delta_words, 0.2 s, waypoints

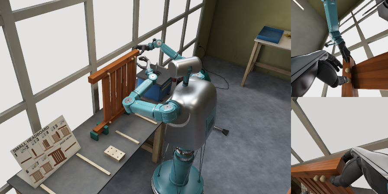R -28 933 1882, -50 34 -80, -85 0 53, 44, tips 17 17 124, 19 75 126, 5 75 125. L 3 946 1772, -84 -2 55, -48 50 -72, 29, tips 15 -26 124, 21 -70 127, 3 -69 126. Base. Camera 1474, 3 59 81, 100 -6 0

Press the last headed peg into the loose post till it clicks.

R right 0 tipaway 0 open 6t500496501i500505500m500505500 L left 7 down 13 near 49 tipaway 0 open 16t500508500i500493499m501492500 B500500500
